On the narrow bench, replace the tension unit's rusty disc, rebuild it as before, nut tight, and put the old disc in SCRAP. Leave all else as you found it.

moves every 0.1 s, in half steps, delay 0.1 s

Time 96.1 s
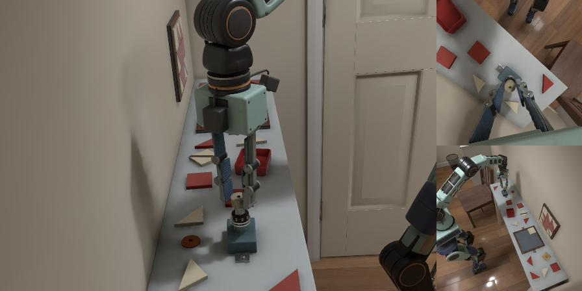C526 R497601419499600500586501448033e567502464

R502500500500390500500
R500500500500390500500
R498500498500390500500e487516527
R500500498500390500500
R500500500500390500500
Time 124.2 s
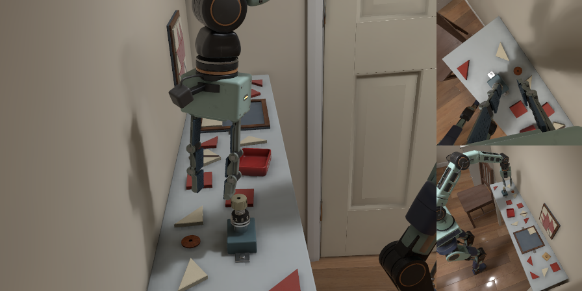C526 R487596420487599494410491542044e575498449

R466526503486534511500
R472528502486534511500
R474532501486534511500
R478536502486532511500
R482540504485532509500
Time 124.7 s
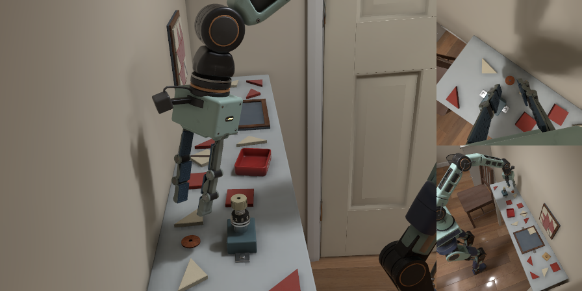C526 R478604420475596488429490570044e573500450

R488540502483532507500
R492540502483532507500
R496538501483530507500
R500530500487522507500
hold
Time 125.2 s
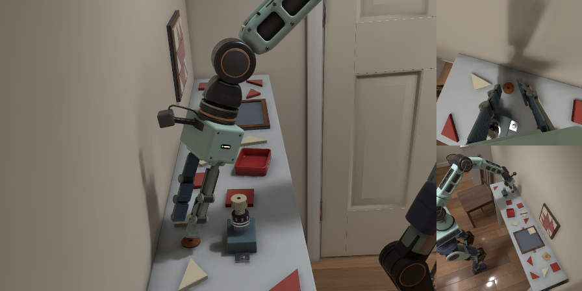C526 R475615421463591483453498588044e572502450

hold
R500498500500500500500
hold
hold
R501504494
R502508489
